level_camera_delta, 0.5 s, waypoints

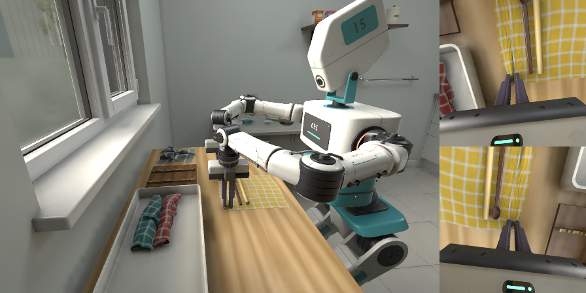R 2 471 901, 1 100 -8, -100 0 -10, 10. L 20 470 700, -2 100 8, 100 1 10, 10. Base. Camera 485, -1 34 94, 100 1 0

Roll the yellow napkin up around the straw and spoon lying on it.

R503505501500500500492 L503505500500500499493 B500500500
